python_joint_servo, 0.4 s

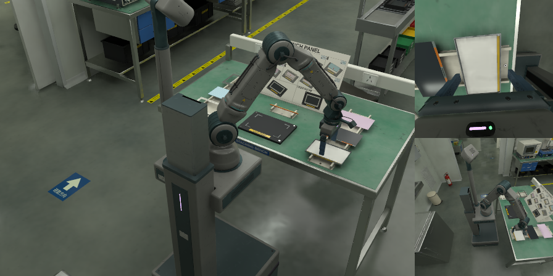R joints 43 27 0 114 -1 39 46, 392 -311 62, -1 0 -100, -100 -3 1, 110. Torso joints 462. Base. Camera -1066 -863 1218, 62 51 -60, 62 -78 -3
arm.servo_j([0.752, 0.471, 0.003, 1.990, -0.010, 0.685, 0.795])
arm.gripper.move(0.110)
torso.move(0.462)
base.move(0.000, 0.000, 0.000)

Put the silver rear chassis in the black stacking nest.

arm.servo_j([0.744, 0.475, 0.005, 1.994, -0.011, 0.685, 0.800])
